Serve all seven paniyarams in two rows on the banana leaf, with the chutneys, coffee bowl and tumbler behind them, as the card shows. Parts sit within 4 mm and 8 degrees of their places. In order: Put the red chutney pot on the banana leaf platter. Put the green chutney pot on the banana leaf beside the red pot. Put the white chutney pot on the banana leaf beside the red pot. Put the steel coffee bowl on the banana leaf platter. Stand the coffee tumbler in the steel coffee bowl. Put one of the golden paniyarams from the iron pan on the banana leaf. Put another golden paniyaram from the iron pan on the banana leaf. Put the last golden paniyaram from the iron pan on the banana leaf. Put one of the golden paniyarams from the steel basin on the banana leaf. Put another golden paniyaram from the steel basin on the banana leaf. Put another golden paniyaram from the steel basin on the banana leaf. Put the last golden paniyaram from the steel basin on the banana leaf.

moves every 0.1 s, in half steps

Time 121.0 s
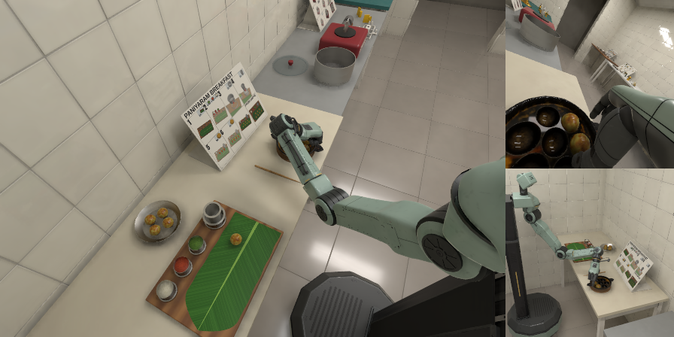C553 R551724448517598508588481543051t519507649i519602650m508552590r487548579e555693352

R506498502t500505500
R506496502t500506500
R506494502t500507500
R508492502t499508500
R508490502t499505500
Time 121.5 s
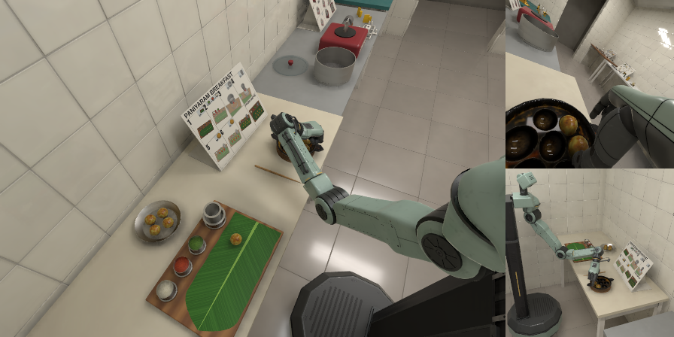C553 R553723449517598508588481543048t520510649i519602650m508552590r487548579e556693353

R508488502t500504500
R508490504
R508492504
R510494504
R510494504
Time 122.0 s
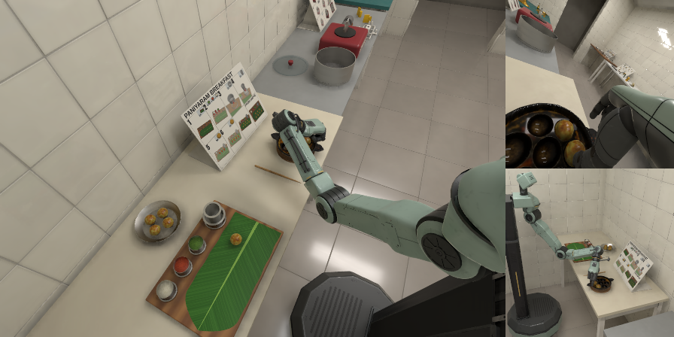C553 R554720450517598508588481543048t519509648i519602650m508552590r487548579e556692354

R506492504
R498488502
R488490496t500500501
R480496489t500498500
R480502489t500497500
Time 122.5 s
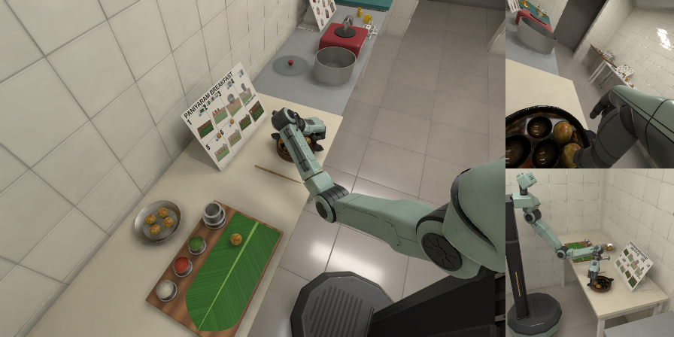C553 R553718449517598508588481543045t520513649i519602650m508552590r487548579e555692354

R482506491
R488506496
R496502498
hold
hold
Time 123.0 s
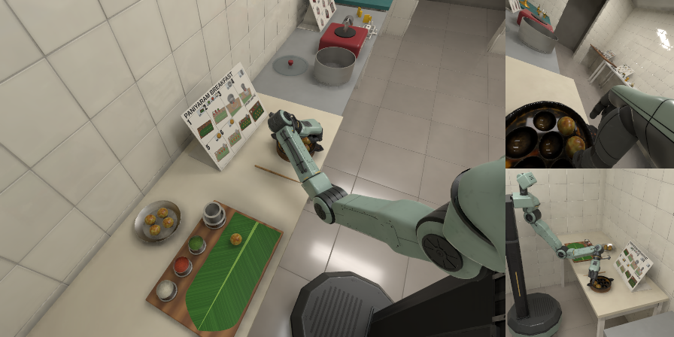C553 R551719448518598508588481543047t519511649i519602650m508552590r487548579e554692353

R498510500
R498520498
R498522498
R500518500
R504514502
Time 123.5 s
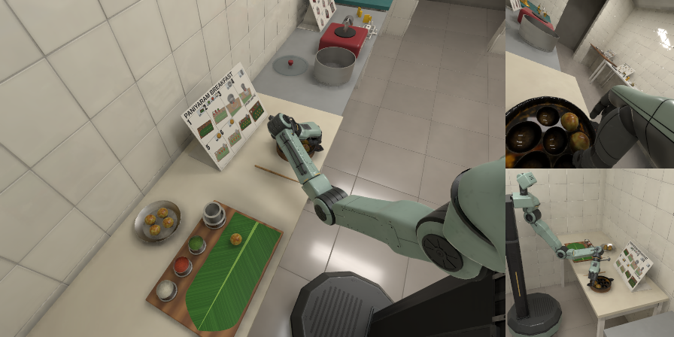C553 R550724448518598508588481543047t519511649i519602650m508552590r487548579e555693352

R508508502
R508502504
R508502504
R506500502t500502500
R506496502t500504500
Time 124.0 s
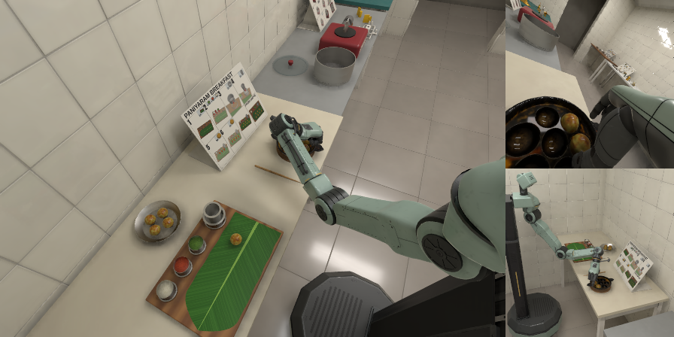C553 R552724448517598508588481543050t519507649i519602650m508552590r487548579e555693352

R506494502
R506492502t500506500
R508492502
R506492502t500505500
R502492500
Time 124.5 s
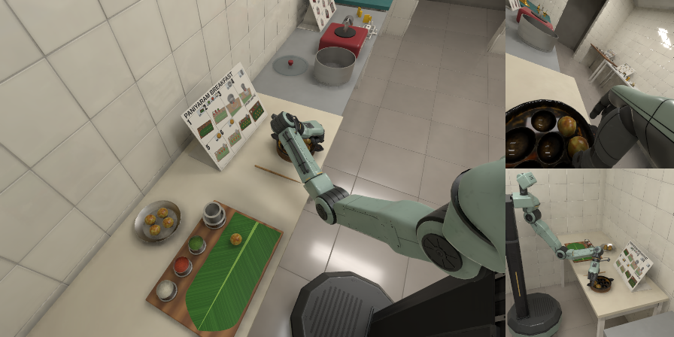C553 R553722449517598508588481543048t519510649i519602650m508552590r487548579e556693353

R496492500t500503500i500498497
R496490500t500501500i500494491
R498488500t500499500i501492486
R498492498500496502500i502492484
R496498496498494504500i501497492
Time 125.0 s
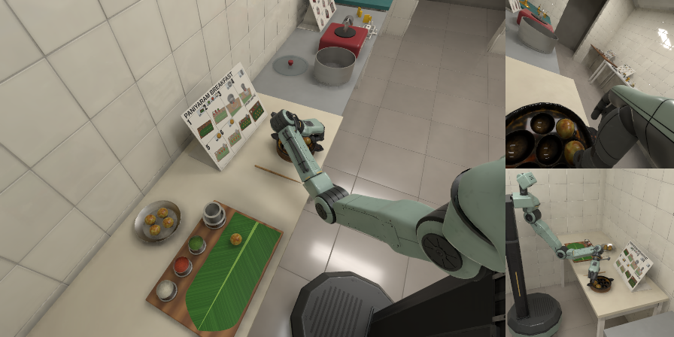C553 R552720449517598508588481544041t519511649i521592635m508552590r487548579e556692353

R494504496496492506500i501496496
R492504496496490508500t501505498i500499501m500500499
R490506494496486508500t500502498i500499499m500501500
R490506494494486510500t500504493i500499499
R490506494494486510500t501506487
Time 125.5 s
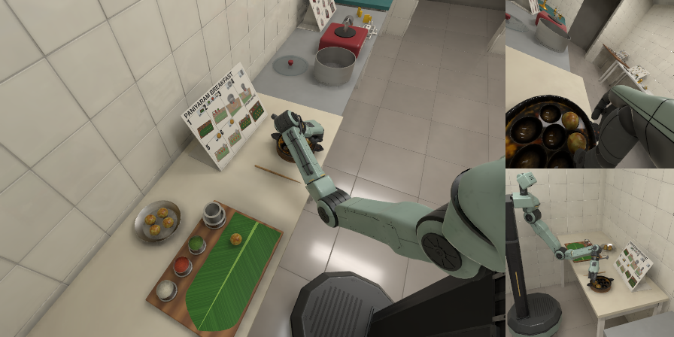C553 R550721447509599505584490554037t520514645i522589631m508553589r487548579e558695351

R490504496496488508500t502509483
R492504496498492506500t501504491
R496502496498494504500t501503494
R498502498t499500502i500498499
Rt500502502i501496499m500499498r500500498
